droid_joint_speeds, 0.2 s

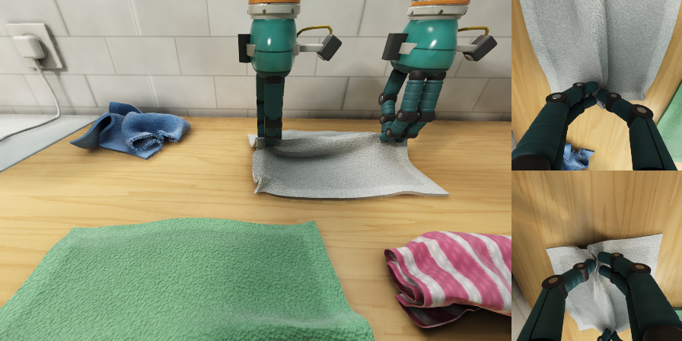R joints 87 56 -79 85 93 -80 -132, 526 -219 926, 2 0 -100, -100 3 -2, 2, tips 0 -9 146, 12 9 147, -12 9 147. L joints 103 25 -92 70 -78 74 -116, 510 -22 927, 4 -1 -100, -100 1 -4, 0, tips 0 10 145, 12 -6 147, -12 -7 146. Torso joints 486. Base. Head 0 33. Camera 197 0 1062, 84 0 -54, 0 -100 0

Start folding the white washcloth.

[0.06, 0.10, 0.06, 0.10, 0.01, -0.06, 0.06, 1.00, 0.000, 0.000, 0.000, 0.000, 0.000, 0.000, 0.000, 0.000, 0.000, 0.08, 0.00, 0.06, -0.05, 0.06, 0.11, -0.03, 1.00, 0.000, 0.000, 0.000, 0.000, 0.000, 0.000, 0.000, 0.000, 0.000, 0.000, 0.000, 0.000, 0.00, 0.00, 0.00]
